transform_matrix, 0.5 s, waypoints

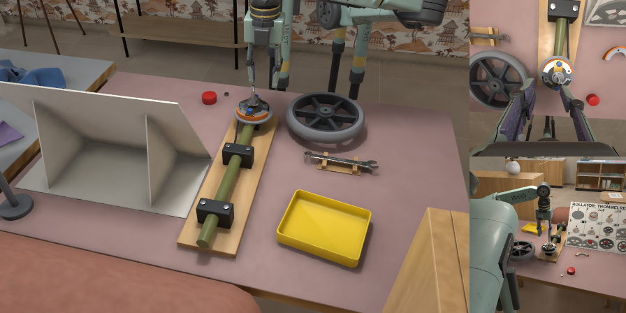R 560 -273 965, -1 1 -100, -27 -96 0, 44. Base. Camera 1403 -389 1459, -75 4 -66, 7 100 -3
matrix: 0.962 -0.271 -0.005 0.560 -0.271 -0.962 0.005 -0.273 -0.007 -0.004 -1.000 0.965; gripper: 0.044
base: 0.000 0.000 0.000

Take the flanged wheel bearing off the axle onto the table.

matrix: 0.946 -0.325 0.001 0.559 -0.325 -0.946 -0.002 -0.297 0.001 0.002 -1.000 0.968
